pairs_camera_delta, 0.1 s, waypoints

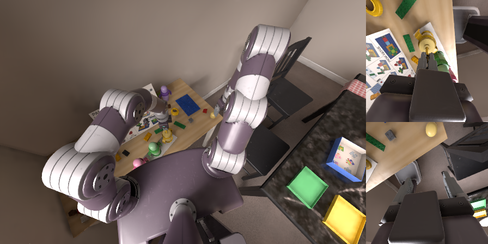R 240 -62 809, 0 46 89, 95 -28 15, 80. L -107 33 813, 1 48 88, 16 87 -47, 8. Base. Camera 937, 0 -46 -89

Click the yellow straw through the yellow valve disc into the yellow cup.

R: position x=+0 y=+0 z=+0 rotation rx=+0.0 ry=+0.1 rz=+0.0 | L: position x=-1 y=+21 z=+37 rotation rx=+1.0 ry=+0.3 rz=+0.4 grip=-7 | base forward=+0 left=+0 turn_left=+0.0
